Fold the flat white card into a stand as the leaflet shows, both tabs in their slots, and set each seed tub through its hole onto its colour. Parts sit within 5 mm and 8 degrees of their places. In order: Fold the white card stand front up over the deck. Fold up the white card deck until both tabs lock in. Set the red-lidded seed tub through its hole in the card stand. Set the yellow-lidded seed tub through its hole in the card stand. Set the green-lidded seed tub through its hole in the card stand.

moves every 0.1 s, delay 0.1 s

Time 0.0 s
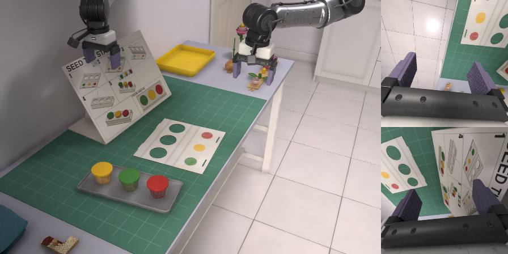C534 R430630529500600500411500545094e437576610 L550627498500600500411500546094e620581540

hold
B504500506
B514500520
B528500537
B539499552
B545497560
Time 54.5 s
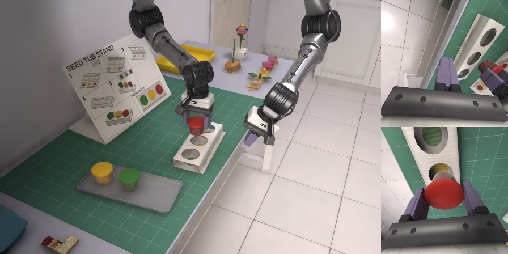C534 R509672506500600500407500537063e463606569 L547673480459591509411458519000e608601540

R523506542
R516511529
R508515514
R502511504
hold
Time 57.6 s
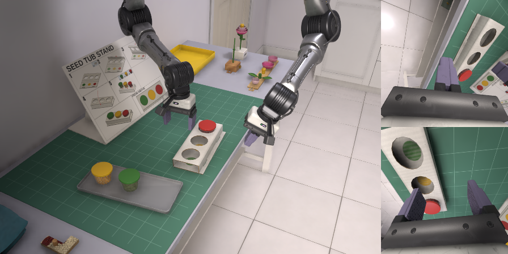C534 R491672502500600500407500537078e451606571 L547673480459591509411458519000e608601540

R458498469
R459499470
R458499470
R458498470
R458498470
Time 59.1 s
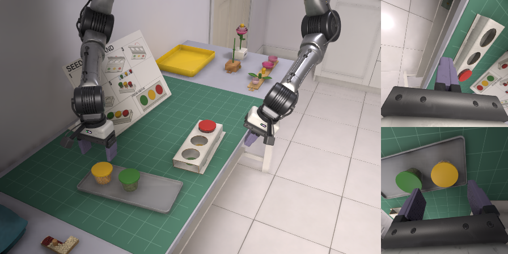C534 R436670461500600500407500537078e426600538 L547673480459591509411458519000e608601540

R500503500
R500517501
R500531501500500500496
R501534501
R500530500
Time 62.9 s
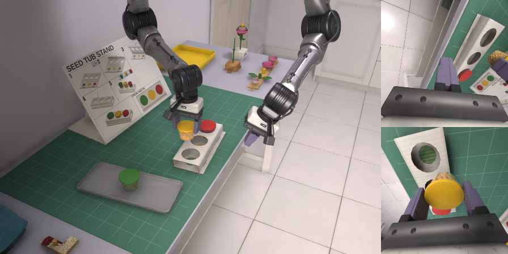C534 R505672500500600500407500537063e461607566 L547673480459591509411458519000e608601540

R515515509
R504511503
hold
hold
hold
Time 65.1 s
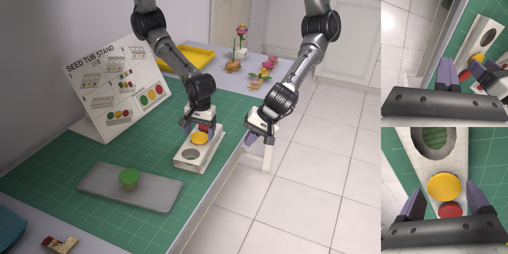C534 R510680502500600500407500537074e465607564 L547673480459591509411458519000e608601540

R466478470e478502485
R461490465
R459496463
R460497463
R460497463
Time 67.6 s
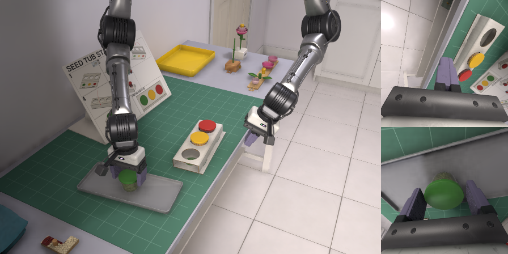C534 R457687454500600500407500537074e446601524 L547673480459591509411458519000e608601540

R500500500500500500484
hold
hold
hold
hold
hold
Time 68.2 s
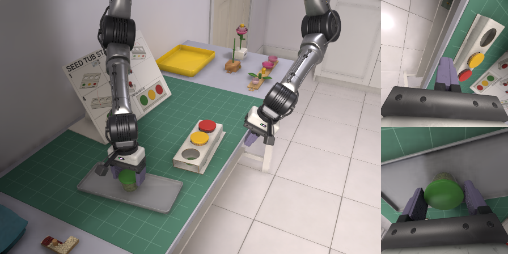C534 R457688454500600500407500537064e446601524 L547673480459591509411458519000e608601540

hold
R500500500500500500494
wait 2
R500486500
R502472501
R509464507
R520465514e494505523
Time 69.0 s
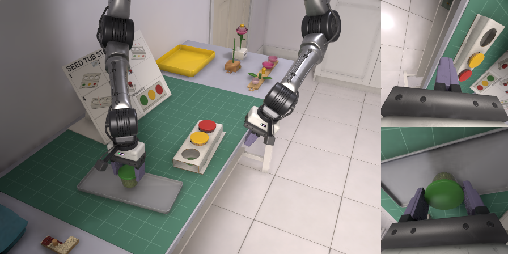C534 R458680454500600500407500537063e443603530 L547673480459591509411458519000e608601540

R534478522
R542492528
R546499530
R546500530
R546500530
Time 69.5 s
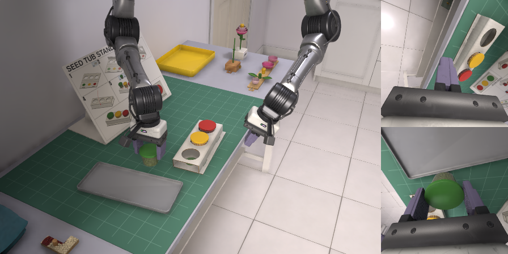C534 R475672466500600500407500537063e447606540 L547673480459591509411458519000e608601540

R546501530
R546503530
R542505528
R530511520
R515515510
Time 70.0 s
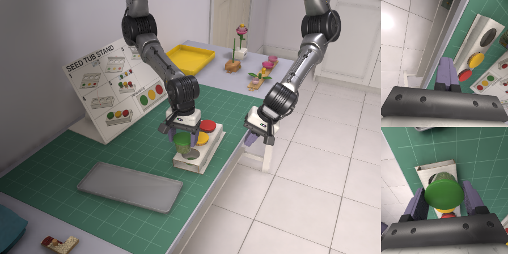C534 R499673482500600500407500537063e460607551 L547673480459591509411458519000e608601540

R505511503
hold
hold
hold
R499508500
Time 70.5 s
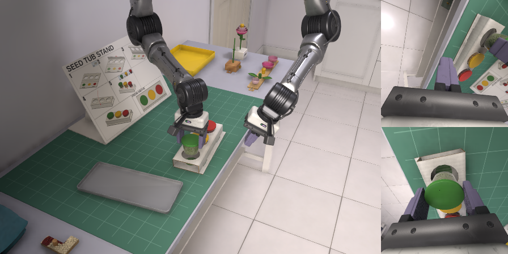C534 R503677485500600500407500537063e463607552 L547673480459591509411458519000e608601540

R499516499
R500520499
R500520500
R500515500
R500509500500500500511
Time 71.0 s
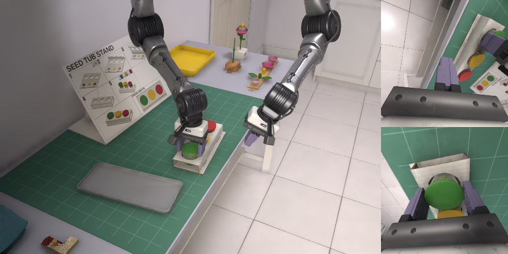C534 R503686485500600500407500537063e465607549 L547673480459591509411458519000e608601540

R500504499
hold
hold
R500500501
hold
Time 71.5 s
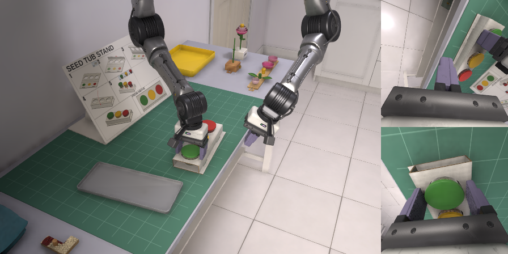C534 R503688484500600500407500537074e465607548 L547673480459591509411458519000e608601540

hold
hold
R500489500
R500478500
R501468503e491501512
R502462506
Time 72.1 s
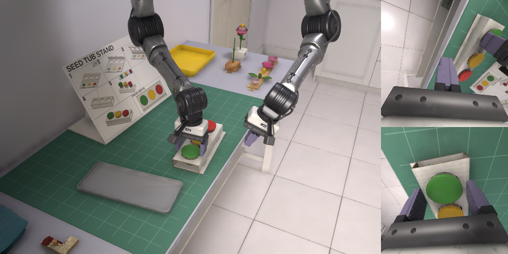C534 R503683485500600500407500537074e464607550 L547673480459591509411458519000e608601540

R505461513500500500500
R508465519
R508474520
R506482515
R503491508
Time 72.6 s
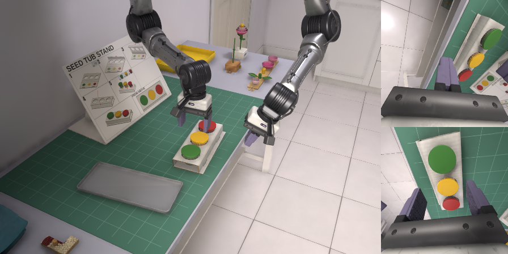C534 R506664492500600500407500537074e462607560 L547673481459591509411458519000e608601540

R501497502
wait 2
L500500500500500500540
L500500500500500500540
L500500500500500500540
L500500500500500500540
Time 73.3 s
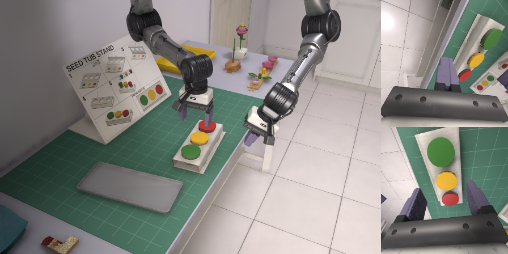C534 R507662494500600500407500537074e462607562 L547673480459591509411458519000e608601540

L500500500500500500540
L500500500500500500540
L500500500500500500540
L500500500500500500540
L500500500500500500540
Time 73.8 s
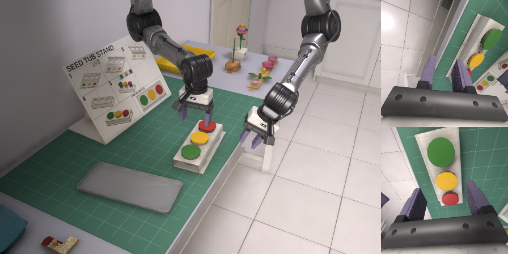C534 R507662494500600500407500537074e462607562 L547673480459591509411458519041e608601540

L500500500500500500535
hold
hold
hold
hold
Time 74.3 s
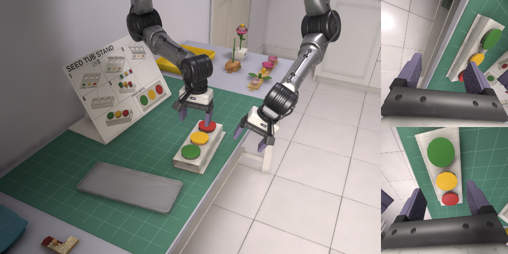C534 R507662494500600500407500537074e462607562 L547673480459591509411458519080e608601540

hold
hold
hold
hold
hold
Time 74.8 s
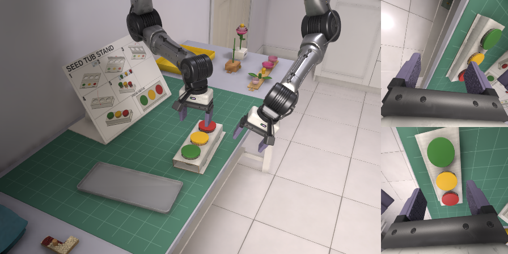C534 R507662494500600500407500537074e462607562 L547673480459591509411458519080e608601540

hold
hold
hold
hold
hold
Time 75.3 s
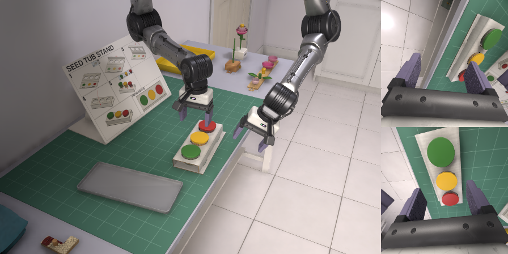C534 R507662494500600500407500537074e462607562 L547673480459591509411458519080e608601540

done
